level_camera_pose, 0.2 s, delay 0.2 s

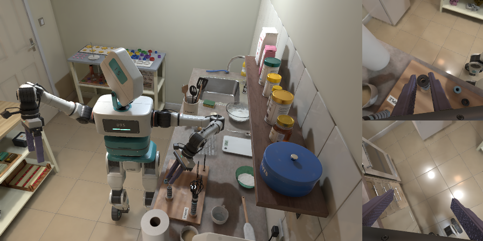R -598 784 746, -1 94 -34, -68 25 69, 128. L -18 1007 806, -48 85 -23, -44 0 90, 26. Base. Camera 1193, 2 61 79, 100 -4 0
R351696437499594466432525569128 L496752452452585477456500590026 B500500500

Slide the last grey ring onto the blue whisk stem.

L495758452452585477456500590022
